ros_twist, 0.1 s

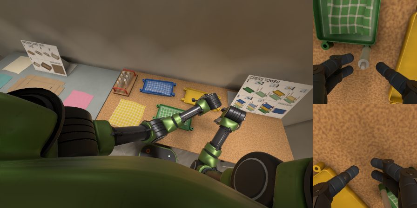R 437 -372 122, 1 0 -100, -82 57 0, 20, tips 0 -19 145, 12 18 146, -12 18 146. L 482 -225 120, -8 1 -100, 99 -8 -8, 37, tips 0 28 145, 12 -27 147, -12 -27 146. Base. Camera 95 12 846, 45 10 -89, 22 -97 0

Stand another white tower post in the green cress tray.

right_twist: {linear: {x: 0.000, y: 0.000, z: 0.000}, angular: {x: 0.00, y: 0.00, z: 0.00}}
right_gripper: {position: 0.020}
right_thumb: {thumb_x: 0.000, thumb_y: 0.000, thumb_z: 0.000}
right_index: {index_x: 0.000, index_y: 0.000, index_z: 0.000}
right_middle: {middle_x: 0.000, middle_y: 0.000, middle_z: 0.000}
left_twist: {linear: {x: -0.001, y: 0.001, z: 0.053}, angular: {x: 0.00, y: 0.00, z: 0.00}}
left_gripper: {position: 0.037}
left_thumb: {thumb_x: 0.000, thumb_y: 0.000, thumb_z: 0.000}
left_index: {index_x: 0.000, index_y: 0.000, index_z: 0.000}
left_middle: {middle_x: 0.000, middle_y: 0.000, middle_z: 0.000}
cmd_vel: {linear: {x: 0.000, y: 0.000}, angular: {z: 0.00}}
